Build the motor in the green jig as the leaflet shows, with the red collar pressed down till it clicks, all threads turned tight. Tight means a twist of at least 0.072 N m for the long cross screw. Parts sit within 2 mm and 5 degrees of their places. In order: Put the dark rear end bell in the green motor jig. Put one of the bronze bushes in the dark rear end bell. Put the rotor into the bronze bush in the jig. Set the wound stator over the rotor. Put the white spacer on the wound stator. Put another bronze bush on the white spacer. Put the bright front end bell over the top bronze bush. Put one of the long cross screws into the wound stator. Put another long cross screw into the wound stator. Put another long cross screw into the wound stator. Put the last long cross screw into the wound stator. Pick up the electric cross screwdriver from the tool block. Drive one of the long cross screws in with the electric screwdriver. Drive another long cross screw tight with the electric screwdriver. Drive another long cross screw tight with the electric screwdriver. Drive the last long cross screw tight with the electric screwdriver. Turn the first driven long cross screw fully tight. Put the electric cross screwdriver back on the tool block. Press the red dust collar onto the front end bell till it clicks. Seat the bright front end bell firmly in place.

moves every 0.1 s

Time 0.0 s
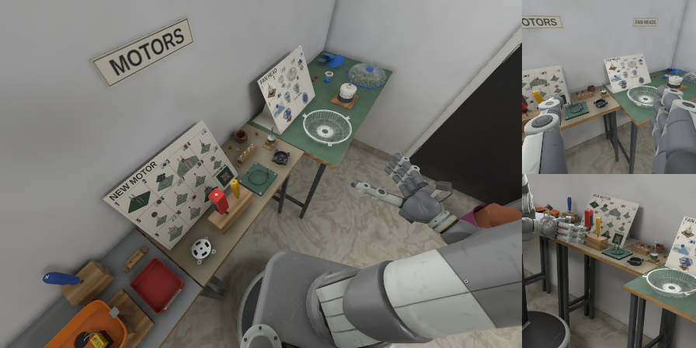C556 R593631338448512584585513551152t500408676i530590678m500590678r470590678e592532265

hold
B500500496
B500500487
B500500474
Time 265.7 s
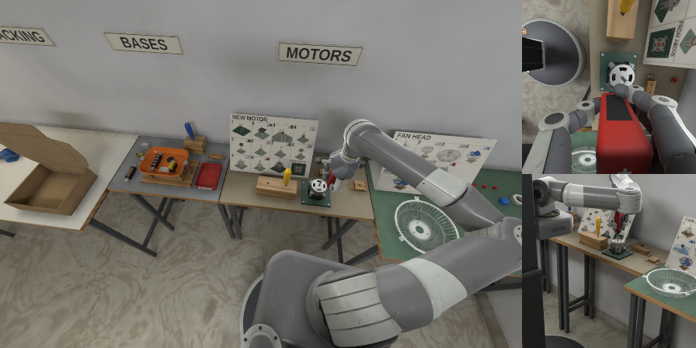C556 R576678362500600506514494599035t500477674i530516676m500536679r470517676e639618283

hold
hold
hold
hold
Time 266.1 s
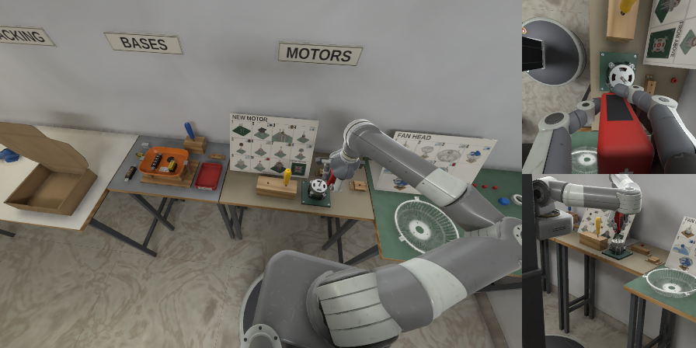C556 R576678362500600506513495599035t500477674i530516676m500536679r470518676e639618283

hold
Rt500518494i500500501m500466488
hold
hold
hold
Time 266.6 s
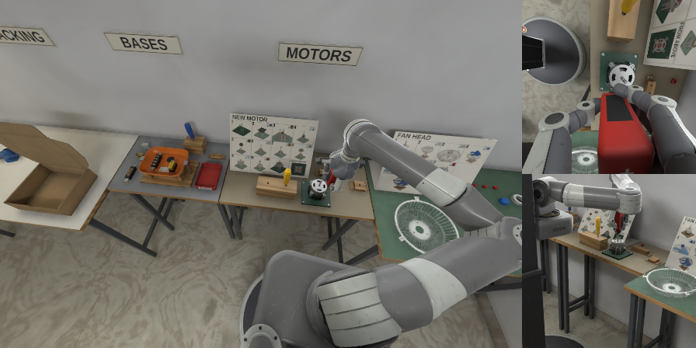C556 R576678362500600505512495599035t500478674i530515676m500536679r470518677e639618283

R500505500500496500500
R501504500500491500500
R502503500500491500500
R502501501500492500500
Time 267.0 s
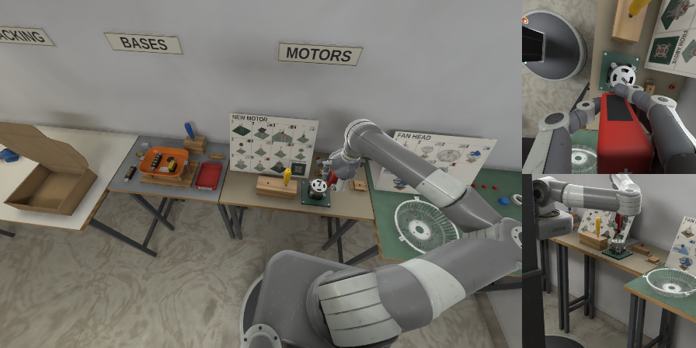C556 R576678362499600505501495600035t500477674i530516677m500536679r470517676e639619282

R501499501500495500500
R500496500e500502500
R499494500
R499492500t500520493i500498499m500464487r500498500
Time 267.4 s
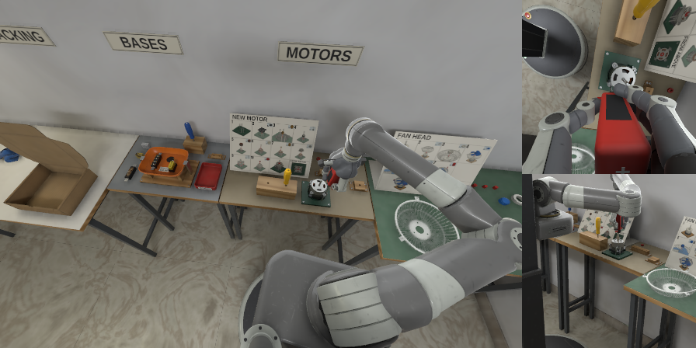C556 R576677361498600505496495600036t500477675i530516677m500536679r470517676e639620282

R499490500500501500500
R497486500500503500500
R492480502500504500500
R485476504500505500500
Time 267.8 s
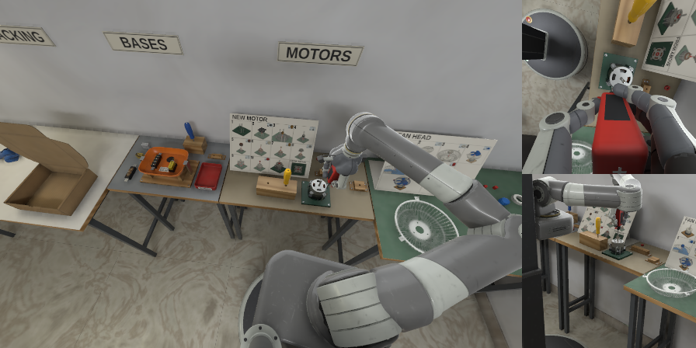C556 R574670362499600505500495600035t500477675i530515676m500535679r470516677e639613284

R478480511500506500500e491480521
R475488519500506501500
R478500528500505501500
R484510531500504500500
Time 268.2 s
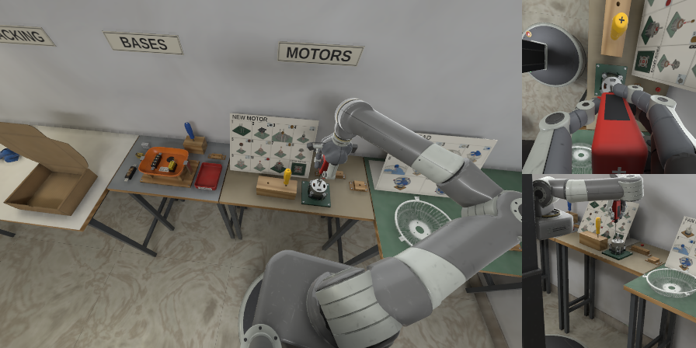C556 R565665370499600505509495600035t500477675i530515676m500535679r470516677e633606295

R493516527501504500500
R499518520e495518512
R502516510501502501500e497519507
R501512503
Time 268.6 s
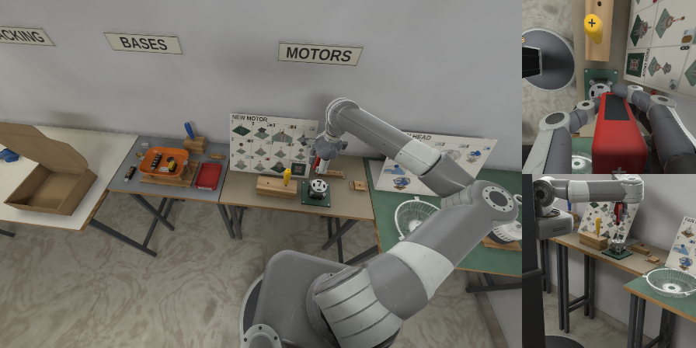C556 R563673379499600505513495599035t500477675i530515676m500535679r470516677e630612303

R500506500
hold
hold
hold
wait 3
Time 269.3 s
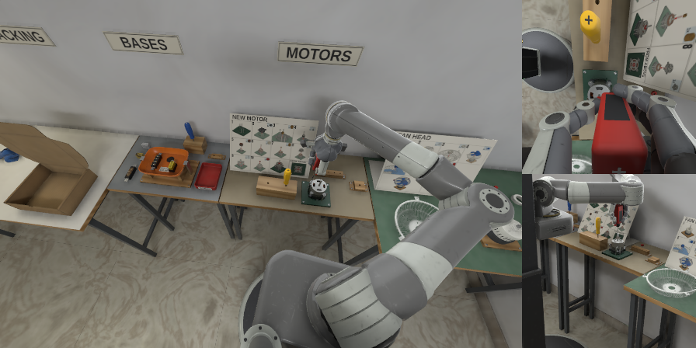C556 R563675379498600505514495599035t500476675i530515676m500535679r470516677e630614302

R501499498
R501499497499500500500
hold
R500499499
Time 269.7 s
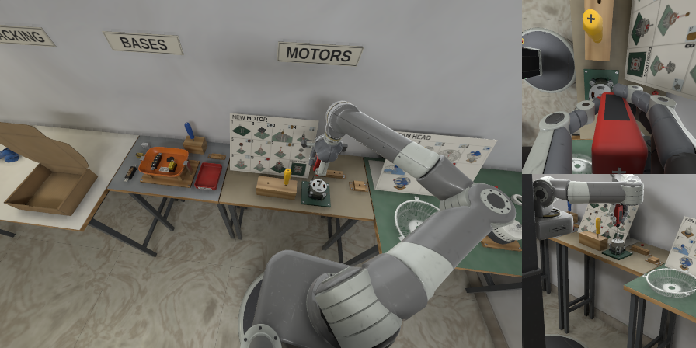C556 R563675378498600504514496599035t500476675i530515676m500535679r470516677e630613302

R500500500
R501502500
R500503500
R500503500
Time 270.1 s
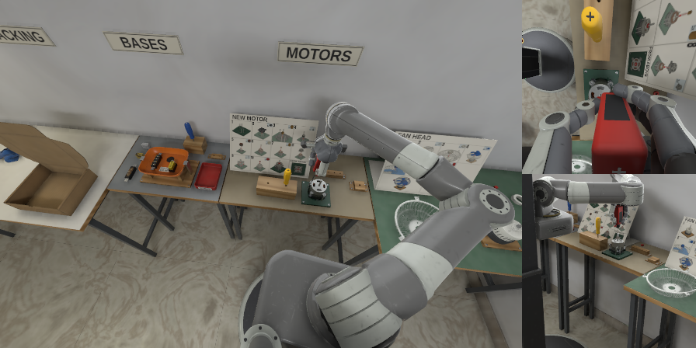C556 R563676378498600504514496599035t500476675i530515676m500535679r470516677e630614302

R500503499
R500504499
R500505500
R500505500
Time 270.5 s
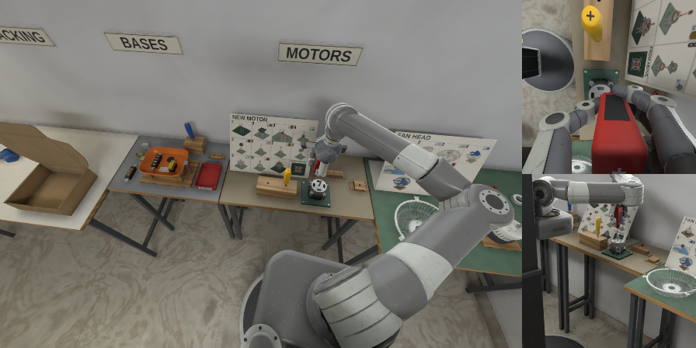C556 R563677379498600505514495599035t500477675i530515676m500535678r470516677e631614302

Rt500522492
R500505500
hold
R500506500
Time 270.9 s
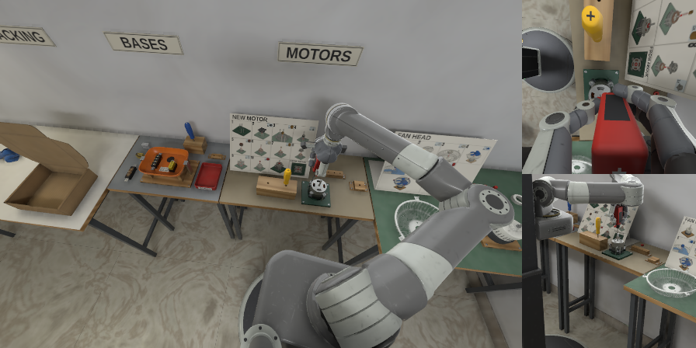C556 R563677379498600505514495599035t500477675i530515676m500535678r470516677e631614302

hold
hold
hold
hold
